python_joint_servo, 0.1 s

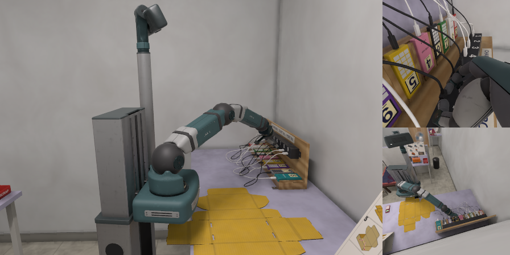R joints -55 64 48 15 -57, 551 674 147, 67 8 -74, -13 99 -1, 5, tips 18 33 106, 20 61 108, 6 45 63. Torso joints 590. Base. Camera 264 -845 580, -14 97 -20, 99 14 -3
arm.servo_j([-0.965, 1.116, 0.832, 0.260, -0.992])
arm.gripper.move(0.005)
arm.move_thumb(0.018, 0.033, 0.106)
arm.move_index(0.020, 0.061, 0.108)
arm.move_middle(0.006, 0.045, 0.063)
torso.move(0.590)
base.move(0.000, 0.000, 0.000)

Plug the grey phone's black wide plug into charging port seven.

arm.servo_j([-0.962, 1.133, 0.801, 0.276, -0.988])
arm.gripper.move(0.000)
arm.move_thumb(0.019, 0.047, 0.099)
arm.move_index(0.021, 0.046, 0.100)
